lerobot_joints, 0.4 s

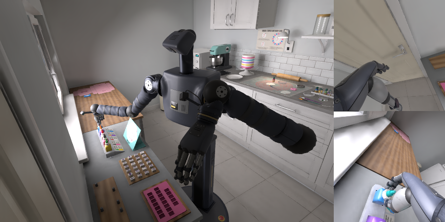R joints 5 41 54 57 -14 -76 62, 209 -828 99, 0 0 -100, -50 -86 0, 21, tips 11 28 124, 25 64 125, 6 65 125, -10 43 56, -22 42 51. L joints 71 71 -37 122 76 -97 42, 466 324 474, 0 0 -100, -100 0 0, 96, tips 15 12 123, 21 -106 124, 4 -106 125, -13 -107 122, -28 -104 102. Torso joints 803. Base. Camera 809 577 860, -64 -63 -44, -67 74 -7
{"right_j1.pos": 5.2, "right_j2.pos": 41.3, "right_j3.pos": 54.2, "right_j4.pos": 56.9, "right_j5.pos": -14.2, "right_j6.pos": -76.0, "right_j7.pos": 62.1, "right_grip.pos": 22, "right_thumb_x.pos": 11.4, "right_thumb_y.pos": 28.1, "right_thumb_z.pos": 123.9, "right_index_x.pos": 24.5, "right_index_y.pos": 63.6, "right_index_z.pos": 125.4, "right_middle_x.pos": 6.5, "right_middle_y.pos": 65.4, "right_middle_z.pos": 125.1, "right_ring_x.pos": -10.5, "right_ring_y.pos": 43.1, "right_ring_z.pos": 55.7, "right_little_x.pos": -21.9, "right_little_y.pos": 41.6, "right_little_z.pos": 51.2, "left_j1.pos": 70.6, "left_j2.pos": 70.8, "left_j3.pos": -36.8, "left_j4.pos": 122.1, "left_j5.pos": 75.6, "left_j6.pos": -97.0, "left_j7.pos": 42.4, "left_grip.pos": 100, "left_thumb_x.pos": 15.1, "left_thumb_y.pos": 12.0, "left_thumb_z.pos": 123.1, "left_index_x.pos": 21.1, "left_index_y.pos": -105.7, "left_index_z.pos": 124.2, "left_middle_x.pos": 4.0, "left_middle_y.pos": -106.2, "left_middle_z.pos": 125.3, "left_ring_x.pos": -12.5, "left_ring_y.pos": -106.9, "left_ring_z.pos": 121.5, "left_little_x.pos": -28.1, "left_little_y.pos": -104.4, "left_little_z.pos": 102.2, "t1.pos": 802.8, "forward.pos": 0.0, "left.pos": 0.0, "turn_left.pos": 0.0}

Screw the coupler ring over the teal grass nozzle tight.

{"right_j1.pos": 12.7, "right_j2.pos": 44.0, "right_j3.pos": 51.9, "right_j4.pos": 48.3, "right_j5.pos": -21.5, "right_j6.pos": -81.4, "right_j7.pos": 75.0, "right_grip.pos": 6, "right_thumb_x.pos": 22.8, "right_thumb_y.pos": 45.2, "right_thumb_z.pos": 118.8, "right_index_x.pos": 22.4, "right_index_y.pos": 55.5, "right_index_z.pos": 123.1, "right_middle_x.pos": 6.1, "right_middle_y.pos": 57.3, "right_middle_z.pos": 121.2, "right_ring_x.pos": -10.7, "right_ring_y.pos": 43.7, "right_ring_z.pos": 55.4, "right_little_x.pos": -21.4, "right_little_y.pos": 40.9, "right_little_z.pos": 51.9, "left_j1.pos": 70.4, "left_j2.pos": 71.2, "left_j3.pos": -36.6, "left_j4.pos": 122.4, "left_j5.pos": 75.8, "left_j6.pos": -96.8, "left_j7.pos": 42.4, "left_grip.pos": 100, "left_thumb_x.pos": 15.1, "left_thumb_y.pos": 12.0, "left_thumb_z.pos": 123.1, "left_index_x.pos": 21.1, "left_index_y.pos": -105.7, "left_index_z.pos": 124.2, "left_middle_x.pos": 4.0, "left_middle_y.pos": -106.2, "left_middle_z.pos": 125.3, "left_ring_x.pos": -12.5, "left_ring_y.pos": -106.9, "left_ring_z.pos": 121.5, "left_little_x.pos": -28.1, "left_little_y.pos": -104.4, "left_little_z.pos": 102.2, "t1.pos": 802.8, "forward.pos": 0.0, "left.pos": -0.1, "turn_left.pos": 0.0}
